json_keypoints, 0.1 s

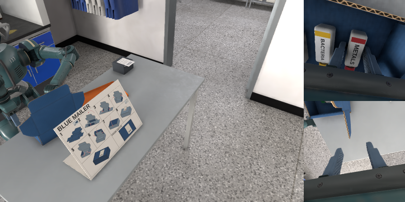R 584 -184 256, -5 1 -100, 100 3 -5, 51. L 502 56 21, 0 0 -100, 6 100 0, 37. Base. Camera 1485 -365 964, -46 60 -66, 79 61 0
{"right": {"points": [590.0, -184.9, 375.5, 549.1, -185.2, 257.3, 619.5, -183.2, 254.0]}, "left": {"points": [501.9, 56.1, 140.8, 503.4, 85.0, 20.9, 499.8, 27.7, 20.8]}, "base": [0.0, 0.0, 0.000]}

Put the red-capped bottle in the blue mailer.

{"right": {"points": [589.9, -184.9, 375.5, 549.0, -185.3, 257.3, 619.4, -183.3, 254.0]}, "left": {"points": [501.7, 56.2, 140.8, 503.7, 88.2, 20.9, 499.6, 24.5, 20.8]}, "base": [0.0, -0.2, 0.000]}
